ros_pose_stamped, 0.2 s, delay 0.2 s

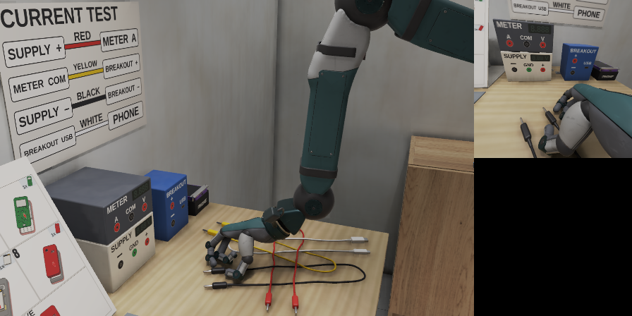R 587 167 820, 25 55 -80, 91 -42 0, 18, tips 17 24 106, 17 70 108, 6 44 74. Base. Camera 256 855 1330, 37 -87 -33, -92 -39 0
pose: {position: {x: 0.5870, y: 0.1670, z: 0.8197}, orientation: {x: -0.798, y: -0.512, z: -0.267, w: 0.171}}
gripper: {position: 0.0176}
thumb: {thumb_x: 0.0167, thumb_y: 0.0242, thumb_z: 0.1064}
index: {index_x: 0.0172, index_y: 0.0700, index_z: 0.1079}
middle: {middle_x: 0.0061, middle_y: 0.0436, middle_z: 0.0741}
base: {forward: 0.0000, left: 0.0000, turn_left: 0.000}

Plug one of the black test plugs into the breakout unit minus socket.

pose: {position: {x: 0.5870, y: 0.1671, z: 0.8146}, orientation: {x: -0.799, y: -0.511, z: -0.267, w: 0.170}}
gripper: {position: 0.0178}
thumb: {thumb_x: 0.0167, thumb_y: 0.0241, thumb_z: 0.1064}
index: {index_x: 0.0169, index_y: 0.0707, index_z: 0.1075}
middle: {middle_x: 0.0060, middle_y: 0.0436, middle_z: 0.0742}
